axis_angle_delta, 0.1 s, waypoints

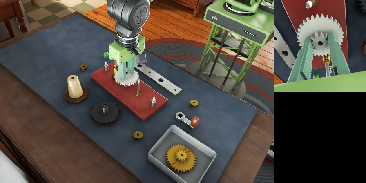R 905 2 81, 0 0 -100, 100 1 0, 28. Camera 1302 413 606, -51 -46 -73, -71 71 5

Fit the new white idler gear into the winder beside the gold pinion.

position: 0.0 0.0 -0.4; gripper: 0.0
